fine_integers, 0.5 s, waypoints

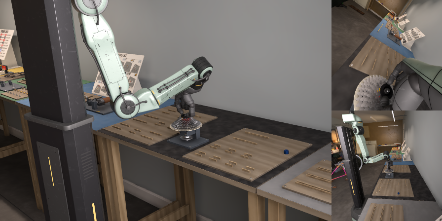R 463 -79 116, 0 0 -100, 34 94 0, 21, tips 22 29 128, 23 84 130, 8 53 89, -13 48 80. Base. Camera -893 -1220 691, 70 65 -29, 66 -75 -8
46314,-7852,11572,5416,30912,38,2055,2213,2850,12848,2258,8358,13028,819,5274,8910,-1343,4812,7988,0,0,0

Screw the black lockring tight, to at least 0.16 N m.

46381,-7854,11471,5456,30934,23,285,2219,3353,12800,2365,7803,12914,819,5274,8810,-1343,4812,7787,2,1,-10
